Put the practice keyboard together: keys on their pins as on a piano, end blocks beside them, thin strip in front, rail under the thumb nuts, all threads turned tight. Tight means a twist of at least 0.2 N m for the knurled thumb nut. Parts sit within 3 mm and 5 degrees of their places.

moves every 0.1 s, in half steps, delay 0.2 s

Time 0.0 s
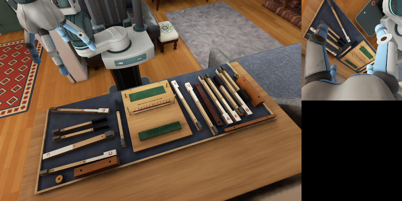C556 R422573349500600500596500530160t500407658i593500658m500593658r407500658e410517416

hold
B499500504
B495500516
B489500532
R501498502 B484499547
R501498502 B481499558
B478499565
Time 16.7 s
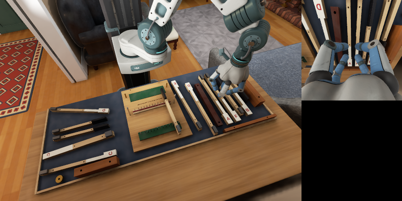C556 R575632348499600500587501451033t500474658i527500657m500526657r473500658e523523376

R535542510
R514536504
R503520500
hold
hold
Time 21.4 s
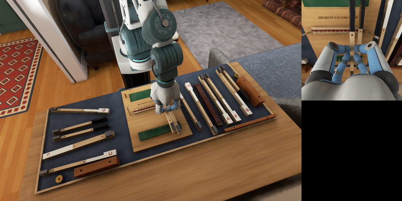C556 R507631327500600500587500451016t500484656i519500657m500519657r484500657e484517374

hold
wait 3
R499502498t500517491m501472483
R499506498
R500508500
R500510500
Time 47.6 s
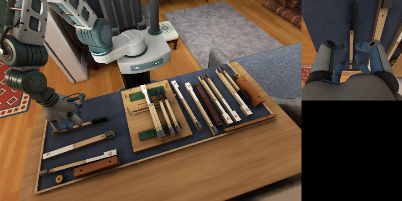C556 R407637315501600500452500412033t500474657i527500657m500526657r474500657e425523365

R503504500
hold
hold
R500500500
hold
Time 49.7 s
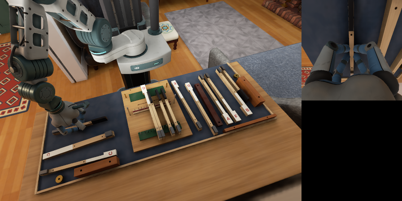C556 R407648315500600500451500413017t500482656i517500656m500518657r482500657e422528359

R508462501500494500500
R525448502500486500500
R551446504501474502500
R577454507501458502500
R599464508502448499500
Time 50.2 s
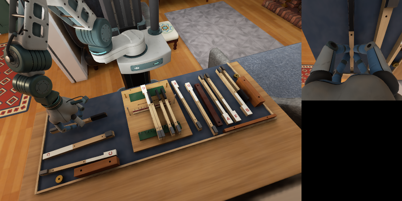C556 R410639315500600499457500410017t500482655i517500656m500518656r482500656e425524364

R607466508502442499500
R610466509500442500500
R610464509500440500500
R611466510502440499500
R608466510502442499500
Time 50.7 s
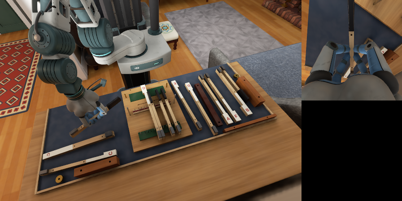C556 R436629317499600499504499400017t500482655i517500656m500518656r482500656e436519372

R611474510502442499500
R613484509502440499500
R613494509502438499500
R611498510500440500500
R604502508500444500500
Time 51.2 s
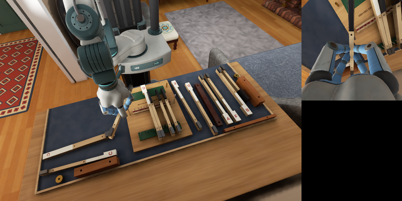C556 R465623320500600500555500416017t500482655i517500656m500518656r482500656e445517376

R593506507500450500500
R570520505502462499500e529508472
R546536505500476497500
R524542503500486497500
R510534499t500515492
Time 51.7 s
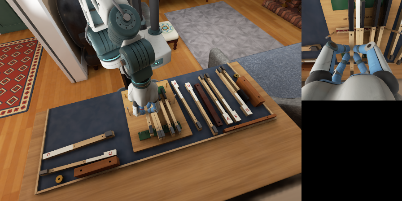C556 R488626322499600500585501448017t500482655i517500656m500518656r482500656e455518371

R502520499
hold
hold
hold
hold
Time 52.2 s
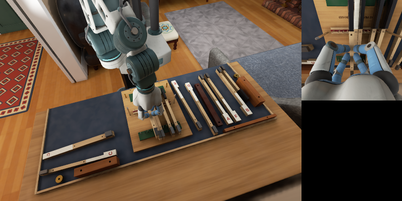C556 R490632322500600500587500451017t500482655i517500656m500518656r482500656e458520366

hold
R500502500
R500502500500502500500
R500506500
R500508500
R500510500
R500510500
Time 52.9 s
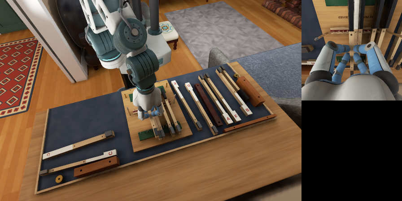C556 R490633322500600500587500450017t500482655i517500656m500518656r482500656e459520366

R500510500
R500510500
R500510500
R500510500
hold
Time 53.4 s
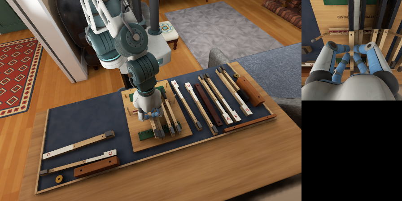C556 R490636322500600500587500450017t500482655i517500656m500518656r482500656e460520364

R500502500
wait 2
R500502500t500507497i486500493m500486493r514500493
Rt500501500i499500500m500501500r499500500
R500502500t500498500i502500500m500502500r498500500
Rt500496500i504500500m500504500r496500500
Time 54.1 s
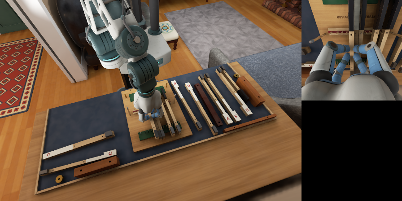C556 R490637322500600500587500450017t500482656i517500656m500518656r482500656e460521363

Rt500496499i504500499
Rm500503500
Rt500499500r499500500
Rt500499501i503500500m500503500r497500500
Rt500498501i503500501m500503500r496500500
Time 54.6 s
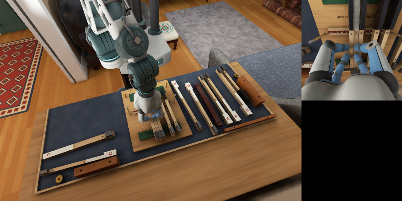C556 R490637322500600500587500450026t500477655i522500656m500522657r478500657e461521363

R500492500t500498501i503500501
R500478500t500498501
R512460505m500501501r499500501
R536448514498498501500
R569448528
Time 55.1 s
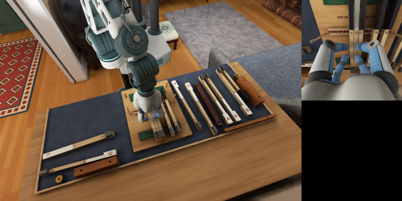C556 R490635322500600500587500450032t500475657i525500657m500526657r474500657e460520364

R599454542501496502500t500499500
R614458550503494500500
R618460552500494500500
R608468547500494500500
R595478540
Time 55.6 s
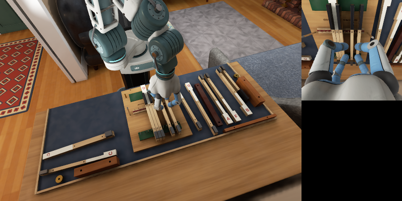C556 R509623330500600500588500453034t500473657i526500657m500526658r473500658e464518370

R577504532502496499500
R555540524
R533564514
R515572505
R501560502
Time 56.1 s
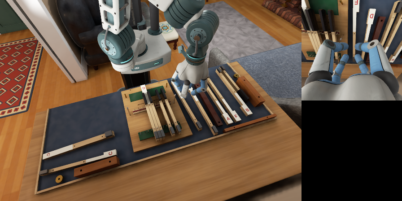C556 R532621340499600500590500456034t500473657i526500657m500527658r473500658e477519368

R497542500i501500500
R499522498
R500508500500498500500
hold
hold
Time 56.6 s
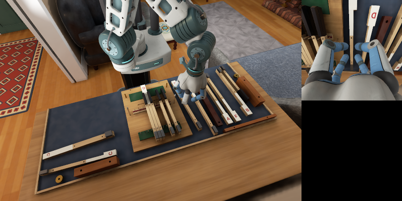C556 R534635340500600500590500456034t500473657i526500657m500526658r473500658e485522365

hold
hold
R502498490
R507494481
R514494467
R517496459
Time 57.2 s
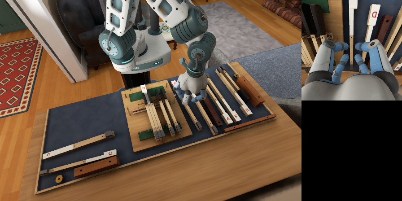C556 R534634339500600500590500457034t500473657i527500657m500526658r473500658e486522365

R513512466
R509526479
R503526492
R502518496e505510493
Re497508497
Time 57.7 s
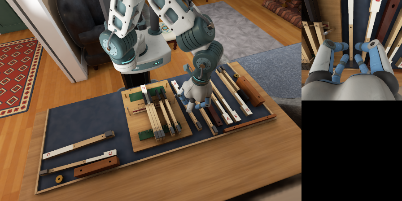C556 R537637332499600500590501457034t500473657i527500657m500526658r473500658e490525360

hold
R501500502
hold
hold
hold
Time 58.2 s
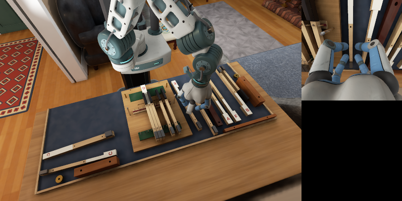C556 R537639331500600500590500457034t500473657i527500657m500526658r473500658e491526359

R500516500
R500532500
R498538501
R500534500t500504500i496500500m500494499r506500499
R500524500
R500516500t500504500i496500500m500494500r506500500
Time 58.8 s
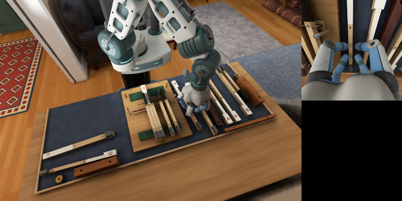C556 R537644332500600500590501457034t500473657i527500657m500526658r473500658e494528358

Rt500504500i496500500m500496500r499500500
R498502501t500504500i496500500m500501500r497500500
Rt500502500i496500500
Rt500499500i499500500
Rt500507496i490500495m500488495r512500495
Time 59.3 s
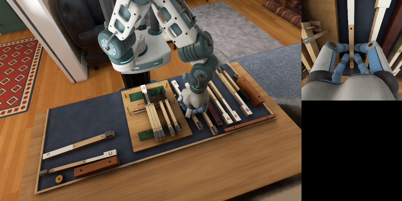C556 R537648332500600500590500457023t500479658i521500657m500521658r477500657e495530357

Rt500514493i480500489m500477489r523500489
Rt500520490i472500483m500470483r529500484
R500492500m500474484r526500485
R500480500t500517491
R500458500
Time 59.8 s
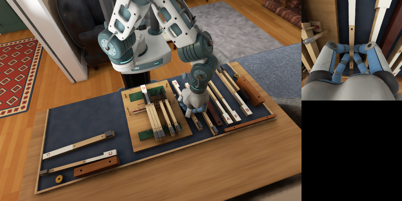C556 R537648332500600500590500457017t500481656i518500656m500517656r481500656e495530357

R500432500
R500410500
R500398500
R492404497500502500500
R475420492
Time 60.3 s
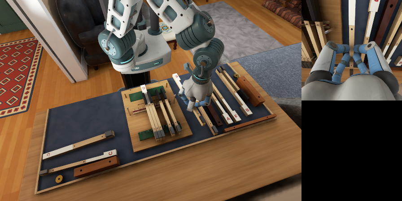C556 R537632332500600500590500457017t500481656i518500656m500517656r481500656e489524361

R447448485500504500500
R422478477
R406502473501504502500
R396512471501506502500
R403520473500506500500
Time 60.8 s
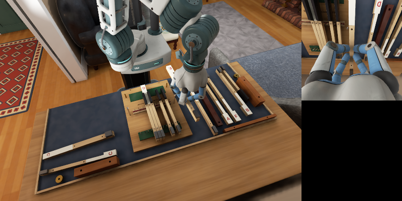C556 R525617328501600499589499455017t500481656i518500656m500517656r481500656e475519366

R418532478500504500500
R444544484
R474552491
R492546497i475499484m501474485r525499486
R498532501i475499484m501474485r525499486
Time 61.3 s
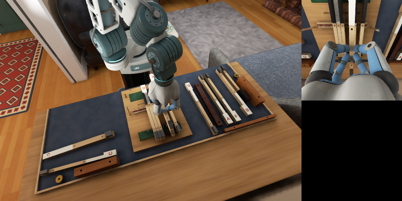C556 R505626322501600500588500452017t500481656i518500656m500517656r481500656e464519367

R500518500500502500500i474499484m501474485r525499486
Ri475499484m501474484r525499485
Ri475498484m501474484r525498485
Ri475498484m501474484r525498485
Ri475498484m501474484r525498485
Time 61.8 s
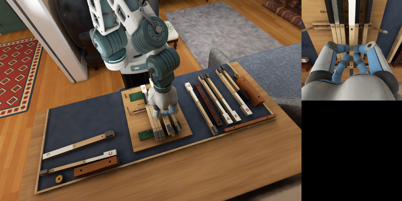C556 R504632322500600500587500451017t500481656i518500656m500517656r481500656e467520363

Ri475498484m501474484r525498485
Ri475498484m501474484r525498485
Ri475498484m501474484r525498485
Ri475498484m501474484r525498485
Ri475498484m501474484r525498485
R498502501500498500500i475498484m502474484r525498485
R500504503i475498484m502474484r525498485
R500506503i475498484m502474484r525498485
R500508500i475498484m502474484r525498485
R500510500i475498484m502474484r525498485
R500510500i475497484m502474484r525497485
R500510500i475497484m502474484r525497485
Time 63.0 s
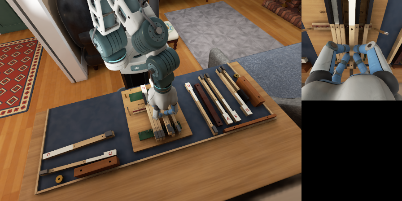C556 R504633322500600500588500452017t500481656i518500656m500517656r481500656e468520363

R500510500i475497484m502474484r525497485
R500510500i475497484m502474484r525497485
R500510500i475497484m502474484r525497485
Ri475497484m502474484r525497485
Ri475497484m502474484r525497485
